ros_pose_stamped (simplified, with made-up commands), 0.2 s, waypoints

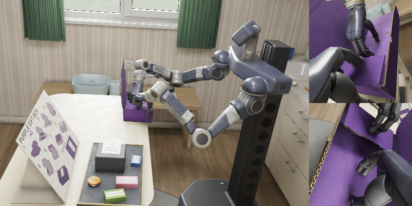R 538 -176 857, 1 0 -100, 42 91 0, 50, tips 15 14 124, 24 79 125, 6 80 125, -10 40 66, -22 39 60. L 530 -24 911, 4 -22 -98, -35 91 -22, 84, tips 15 2 124, 24 -96 125, 7 -97 126, -10 -40 66, -22 -39 60. Base. Camera 864 1623 1747, -21 -88 -43, -98 20 7
right_pose: {position: {x: 0.5380, y: -0.1755, z: 0.8571}, orientation: {x: 0.214, y: 0.977, z: 0.001, w: 0.003}}
right_gripper: {position: 0.0502}
right_thumb: {thumb_x: 0.0152, thumb_y: 0.0141, thumb_z: 0.1241}
right_index: {index_x: 0.0239, index_y: 0.0790, index_z: 0.1252}
right_middle: {middle_x: 0.0064, middle_y: 0.0796, middle_z: 0.1250}
right_ring: {ring_x: -0.0097, ring_y: 0.0399, ring_z: 0.0661}
right_little: {little_x: -0.0215, little_y: 0.0389, little_z: 0.0598}
left_pose: {position: {x: 0.5297, y: -0.0245, z: 0.9105}, orientation: {x: -0.180, y: 0.977, z: -0.111, w: 0.000}}
left_gripper: {position: 0.0841}
left_thumb: {thumb_x: 0.0148, thumb_y: 0.0023, thumb_z: 0.1243}
left_index: {index_x: 0.0236, index_y: -0.0961, index_z: 0.1255}
left_middle: {middle_x: 0.0065, middle_y: -0.0975, middle_z: 0.1256}
left_ring: {ring_x: -0.0100, ring_y: -0.0404, ring_z: 0.0662}
left_little: {little_x: -0.0215, little_y: -0.0390, little_z: 0.0598}
base: {forward: 0.0000, left: 0.0000, turn_left: 0.000}

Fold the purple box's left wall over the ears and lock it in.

right_pose: {position: {x: 0.5376, y: -0.1756, z: 0.8413}, orientation: {x: 0.213, y: 0.977, z: 0.004, w: -0.001}}
right_thumb: {thumb_x: 0.0144, thumb_y: 0.0167, thumb_z: 0.1244}
right_index: {index_x: 0.0241, index_y: 0.0819, index_z: 0.1256}
right_middle: {middle_x: 0.0066, middle_y: 0.0809, middle_z: 0.1253}
right_ring: {ring_x: -0.0097, ring_y: 0.0400, ring_z: 0.0654}
right_little: {little_x: -0.0214, little_y: 0.0390, little_z: 0.0597}
left_pose: {position: {x: 0.5399, y: -0.0242, z: 0.9088}, orientation: {x: -0.110, y: 0.987, z: -0.114, w: -0.022}}
left_gripper: {position: 0.0852}
left_thumb: {thumb_x: 0.0150, thumb_y: 0.0025, thumb_z: 0.1245}
left_index: {index_x: 0.0236, index_y: -0.0959, index_z: 0.1254}
left_middle: {middle_x: 0.0065, middle_y: -0.0985, middle_z: 0.1256}
left_ring: {ring_x: -0.0100, ring_y: -0.0404, ring_z: 0.0657}
left_little: {little_x: -0.0213, little_y: -0.0391, little_z: 0.0601}
base: {forward: 0.0001, left: -0.0002, turn_left: 0.000}
